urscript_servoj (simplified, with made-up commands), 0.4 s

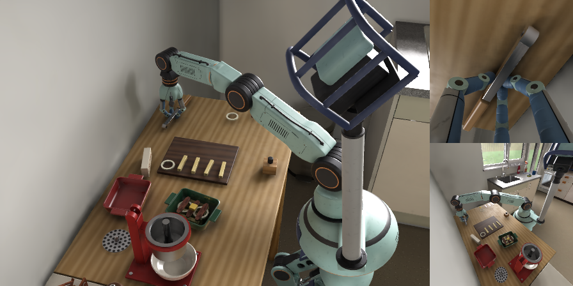R joints 26 55 33 5 83 -16, 605 -295 17, 2 0 -100, 98 -17 2, 9, tips 0 -19 146, 5 6 145, -8 7 144. Torso joints 242. Base. Camera 73 1110 1122, 19 -74 -64, -97 -24 -1
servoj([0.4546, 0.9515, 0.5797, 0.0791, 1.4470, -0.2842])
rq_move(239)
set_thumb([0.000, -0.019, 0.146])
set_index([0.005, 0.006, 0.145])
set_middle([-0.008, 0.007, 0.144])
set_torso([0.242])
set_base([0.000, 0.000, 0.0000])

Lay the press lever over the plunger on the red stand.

servoj([0.4544, 0.9492, 0.5695, 0.0789, 1.4589, -0.2832])
rq_move(233)
set_thumb([0.000, 0.006, 0.132])
set_index([-0.016, -0.012, 0.126])
set_middle([0.014, -0.008, 0.126])
